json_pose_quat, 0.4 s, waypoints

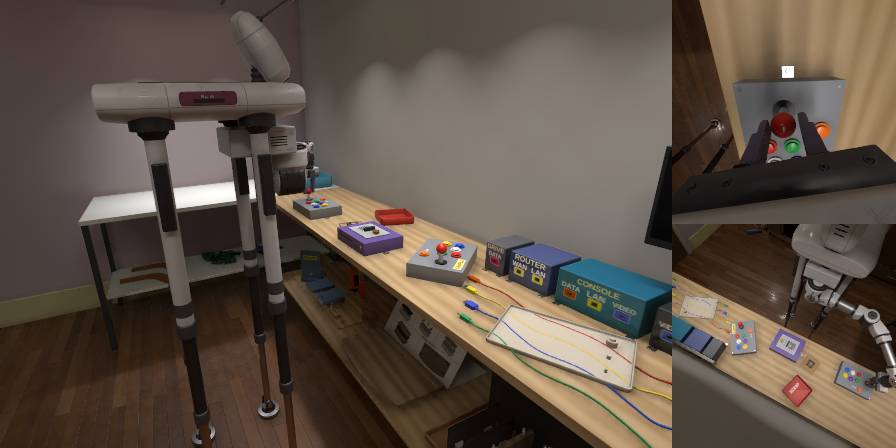R 554 594 96, 0 0 -100, 98 18 0, 39. Base. Camera -173 -1183 525, 42 85 -31, 89 -45 -3
{"arm": {"position": [0.554, 0.594, 0.096], "rotation": [0.003, -0.642, -0.767, -0.001], "gripper": 0.039}, "base": [0.000, 0.000, 0.000]}

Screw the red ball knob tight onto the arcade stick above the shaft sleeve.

{"arm": {"rotation": [0.005, -0.231, -0.973, -0.001]}}
